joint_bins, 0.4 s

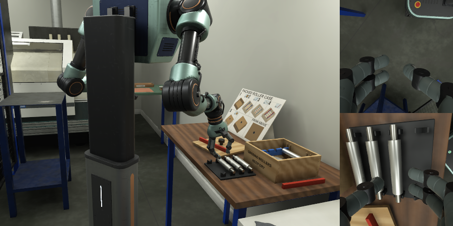R joints -44 12 126 -5 -70 -129, 235 -316 87, 23 -19 -95, -73 62 -30, 32, tips 0 -25 145, 12 24 147, -12 24 146. L joints -21 21 123 20 -100 12, 302 300 137, 0 0 -100, -100 0 0, 18, tips 0 18 145, 12 -17 147, -12 -17 147. Torso joints 936. Base. Camera -787 -681 525, 82 52 -24, 54 -84 3

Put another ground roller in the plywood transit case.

142 129 95 132 145 128 64 128 128 128 128 128 128 128 128 128 128 129 128 129 129 128 36 128 128 128 128 128 128 128 128 128 128 128 128 128
